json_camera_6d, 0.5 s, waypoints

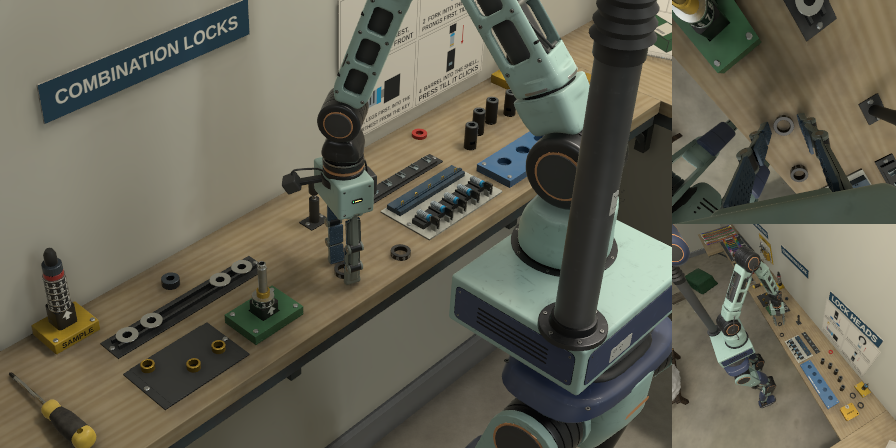R 13 61 1798, 1 80 60, -43 -54 72, 48. Base. Camera 1154, 0 -80 -60
{"arm": {"position": [0.013, 0.061, 1.798], "rotation": [-0.903, 0.265, -0.338, -0.429, -0.543, 0.722], "gripper": 0.048}, "base": [0.000, 0.000, 0.000]}

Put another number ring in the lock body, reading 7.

{"arm": {"position": [0.013, 0.061, 1.798], "rotation": [-0.903, 0.264, -0.338, -0.429, -0.543, 0.721], "gripper": 0.029}, "base": [0.000, 0.000, 0.000]}
